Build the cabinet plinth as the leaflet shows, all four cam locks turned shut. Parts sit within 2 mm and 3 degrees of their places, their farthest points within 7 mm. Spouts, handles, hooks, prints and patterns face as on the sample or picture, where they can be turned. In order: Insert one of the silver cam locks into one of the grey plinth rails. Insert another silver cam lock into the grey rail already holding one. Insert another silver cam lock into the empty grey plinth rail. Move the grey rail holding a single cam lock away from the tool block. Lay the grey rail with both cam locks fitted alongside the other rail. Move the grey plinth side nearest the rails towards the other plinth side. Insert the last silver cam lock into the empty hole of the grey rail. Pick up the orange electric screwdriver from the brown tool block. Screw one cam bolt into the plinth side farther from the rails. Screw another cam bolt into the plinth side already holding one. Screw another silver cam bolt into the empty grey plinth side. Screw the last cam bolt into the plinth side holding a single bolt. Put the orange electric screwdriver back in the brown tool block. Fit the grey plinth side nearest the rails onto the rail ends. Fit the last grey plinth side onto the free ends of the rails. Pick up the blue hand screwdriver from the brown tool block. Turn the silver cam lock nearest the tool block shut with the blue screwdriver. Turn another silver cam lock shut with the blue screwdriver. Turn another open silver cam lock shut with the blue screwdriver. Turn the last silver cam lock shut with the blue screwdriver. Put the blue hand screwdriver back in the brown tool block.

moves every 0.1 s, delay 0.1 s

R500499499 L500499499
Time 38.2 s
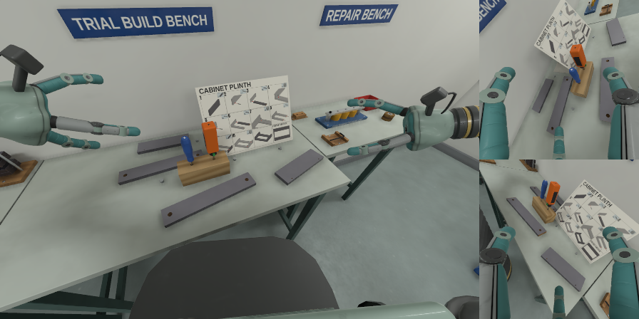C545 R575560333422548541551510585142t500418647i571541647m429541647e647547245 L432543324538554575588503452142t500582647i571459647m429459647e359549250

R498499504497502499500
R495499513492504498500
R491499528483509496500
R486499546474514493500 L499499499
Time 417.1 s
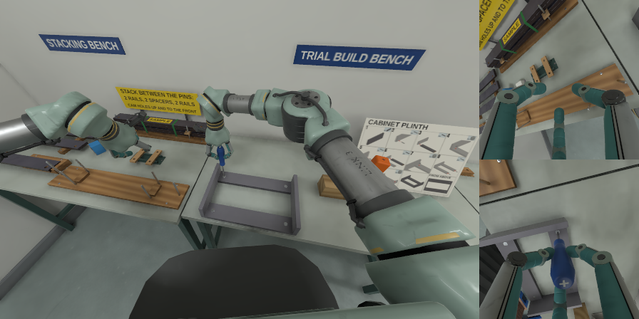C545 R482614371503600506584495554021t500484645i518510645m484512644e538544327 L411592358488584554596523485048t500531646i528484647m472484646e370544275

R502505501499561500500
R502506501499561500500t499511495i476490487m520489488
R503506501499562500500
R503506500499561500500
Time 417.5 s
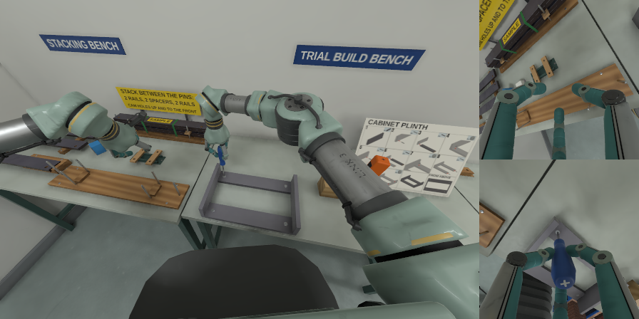C545 R482614372505600502599495485021t500485645i519509645m485513644e534546326 L411592358488584554596523485048t500531646i528484647m472484646e370544275

R504505499499561500500
R504505499499561500500
R504505498500562500500t499511495i475491486m520488488
R504504498500562500500
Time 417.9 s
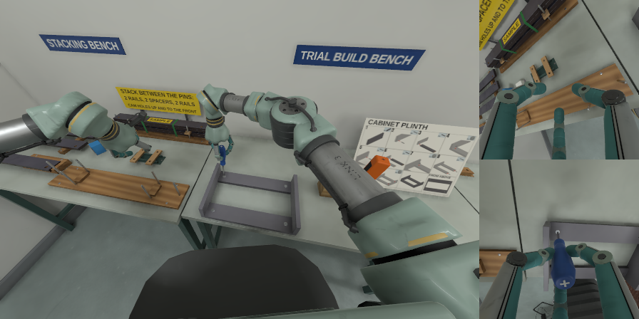C545 R483614373505600499574495433021t500485645i519509645m485513644e532547326 L411592358488584554596523485048t500531646i528484647m472484646e370544275

R504504497500562500500
R505504498499561500500
R504504498499561500500
R504504498499561500500
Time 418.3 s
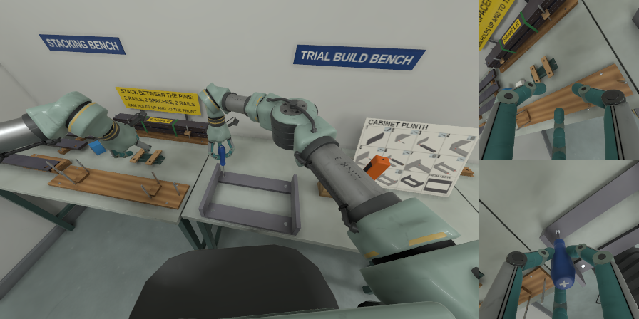C545 R483614372503600496517496401021t500484645i518510645m484512644e533548326 L411592358488584554596523485048t500531646i528484647m472484646e370544275

R504504497499561500500i475492487m520488488
R504503497499556500500
R504503496500548500500
R503503496500534500500
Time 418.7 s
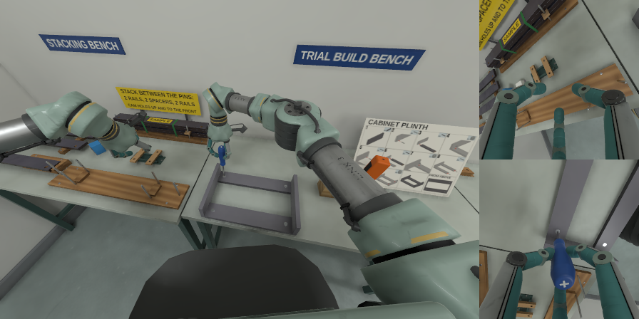C545 R484614372500600494447495415021t500484645i517510645m484511644e536549327 L411592358488584554596523485048t500531646i528484647m472484646e370544275

R503503497500520500500
hold
hold
hold
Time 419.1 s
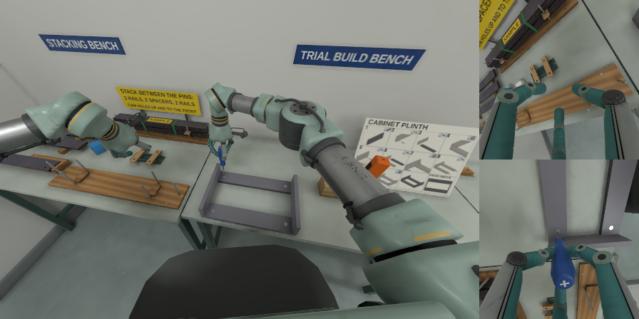C545 R484614372498600495430495429021t500484645i518510645m484512644e537550327 L411592358488584554596523485048t500531646i528484647m472484646e370544275

hold
R501503497500501500500i475493486m519487488
R501503497500504500500
R502503497500508500500
R502503498500513500500
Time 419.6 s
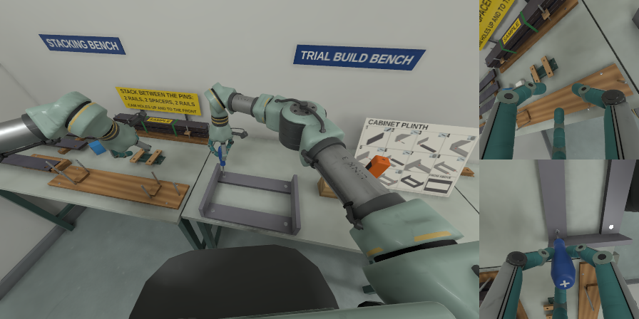C545 R484614372498600495429495430021t500484645i518510645m484512644e538550327 L411592358488584554596523485048t500531646i528484647m472484646e370544275

R502503499499516500500
R502503499499518500500i474494486m518485488
R502502497500518500500
R502502497500515500500i472496486m517483488
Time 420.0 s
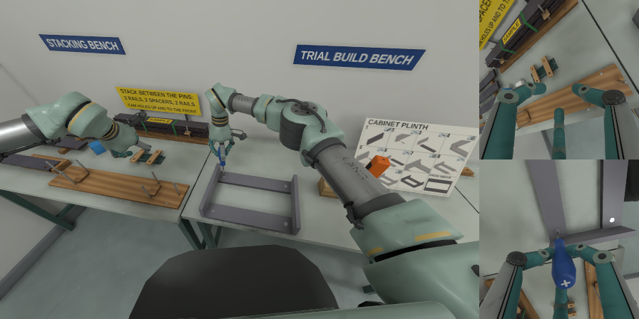C545 R484614372498600495419495441021t500485645i519509645m486514644e538550327 L411592358488584554596523485048t500531646i528484647m472484646e370544275

R501499499500499500500
Rm516482488
hold
R502501498m520487488
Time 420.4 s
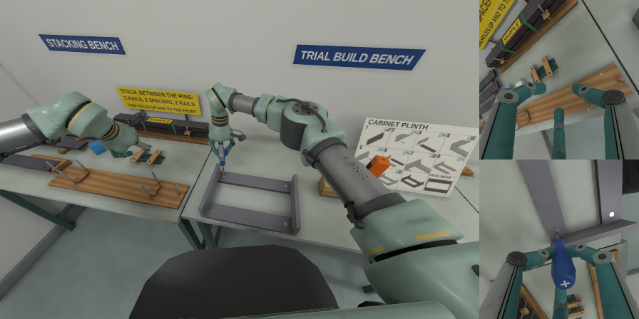C545 R484614372497600495416495446021t500484645i516512645m483510645e538550327 L411592358488584554596523485048t500531646i528484647m472484646e370544275

Ri481490488m524492488
Ri484488489m526494488
hold
Ri484487490m527495488
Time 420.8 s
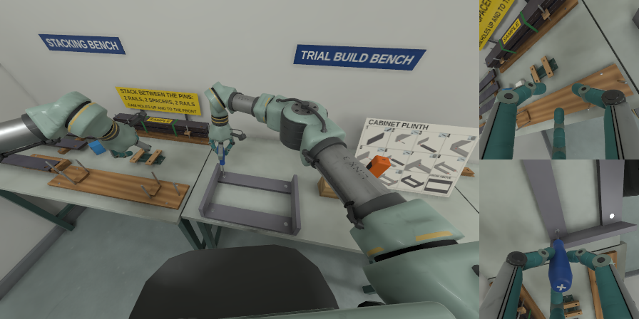C545 R484614372498600495417495444021t500484645i511514644m478506645e538549327 L411592358488584554596523485048t500531646i528484647m472484646e370544275

hold
Ri483487489m526495488
Ri482487488m526494487
R502500498500495500500
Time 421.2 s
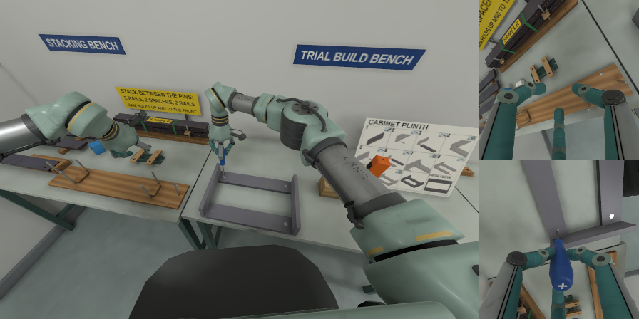C545 R484614372498600495417495444021t500484645i514512645m481509645e538549327 L411592358488584554596523485048t500531646i528484647m472484646e370544275

R502500499500488500500
R502496499500483500500
R501491499500482500500
R507486497500485501500
